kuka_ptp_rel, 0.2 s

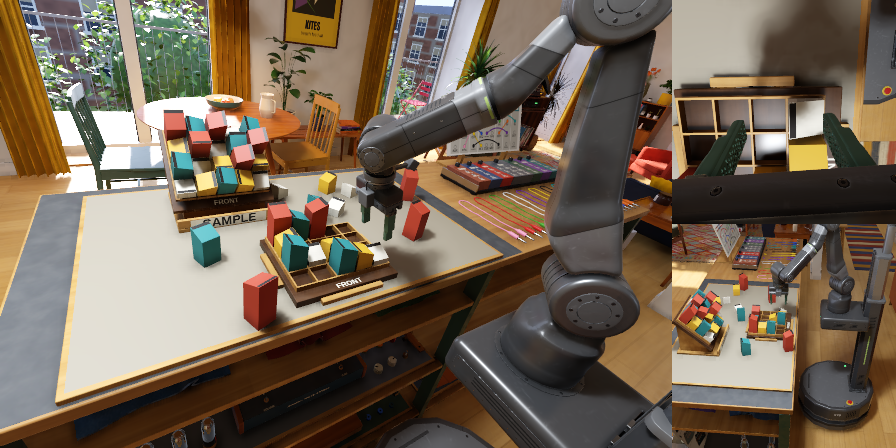R joints -38 28 100 -11 59 130, 434 167 122, 2 -20 -98, -100 -8 0, 72. Torso joints 488. Base. Camera -74 625 515, 71 -48 -51, -48 -87 14

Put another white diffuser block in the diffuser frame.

PTP_REL {A1 3.31, A2 2.10, A3 -5.17, A4 -1.21, A5 1.48, A6 -8.13}
